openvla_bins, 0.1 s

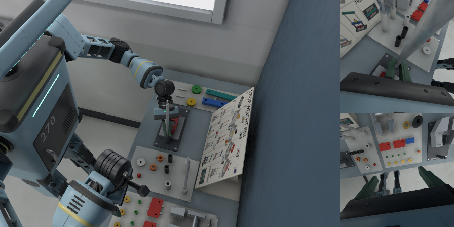R -147 256 886, -1 58 81, -22 79 -57, 110. L -13 92 1288, 6 98 18, -100 7 -6, 11. Base. Camera 1182, 1 -58 -81

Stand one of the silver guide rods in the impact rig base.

128 128 128 128 128 128 255 128 128 129 128 128 128 61 128 128 128
